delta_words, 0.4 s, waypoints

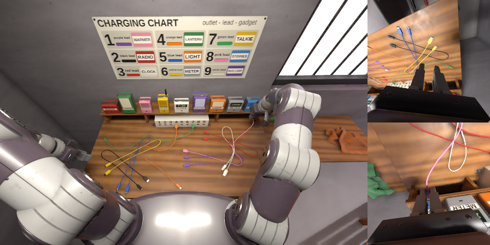R 394 662 555, -1 95 30, -100 0 -4, 12. L -421 596 284, 20 95 25, -87 6 49, 24. Base. Head 0 52. Camera 1623, 0 79 61, 100 0 0

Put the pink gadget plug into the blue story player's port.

R right 7 up 1 away 16 cw 2 close 12 L right 0 B500500500
